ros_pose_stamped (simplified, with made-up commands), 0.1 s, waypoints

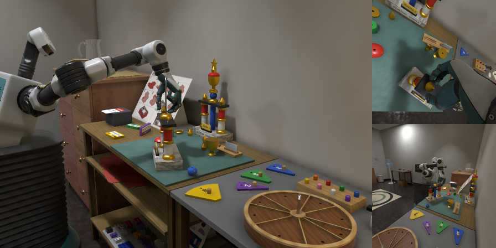R 430 -592 924, -37 4 -93, 80 -49 -34, 30, tips 15 24 124, 24 70 125, 6 69 125, -10 41 58, -22 39 53. Base. Camera -403 -1551 1210, 68 69 -27, 71 -70 0
pose: {position: {x: 0.4299, y: -0.5924, z: 0.9241}, orientation: {x: -0.849, y: -0.493, z: 0.153, w: 0.113}}
gripper: {position: 0.0301}
thumb: {thumb_x: 0.0148, thumb_y: 0.0241, thumb_z: 0.1241}
index: {index_x: 0.0243, index_y: 0.0696, index_z: 0.1247}
middle: {middle_x: 0.0059, middle_y: 0.0686, middle_z: 0.1251}
ring: {ring_x: -0.0097, ring_y: 0.0408, ring_z: 0.0581}
little: {little_x: -0.0216, little_y: 0.0394, little_z: 0.0529}
base: {forward: 0.0000, left: 0.0000, turn_left: 0.000}

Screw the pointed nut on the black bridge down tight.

pose: {position: {x: 0.4302, y: -0.5908, z: 0.9243}, orientation: {x: -0.622, y: -0.759, z: 0.183, w: 0.054}}
gripper: {position: 0.0305}
thumb: {thumb_x: 0.0150, thumb_y: 0.0233, thumb_z: 0.1240}
index: {index_x: 0.0242, index_y: 0.0690, index_z: 0.1248}
middle: {middle_x: 0.0060, middle_y: 0.0701, middle_z: 0.1248}
ring: {ring_x: -0.0101, ring_y: 0.0407, ring_z: 0.0617}
little: {little_x: -0.0210, little_y: 0.0393, little_z: 0.0561}
base: {forward: 0.0001, left: 0.0003, turn_left: 0.001}
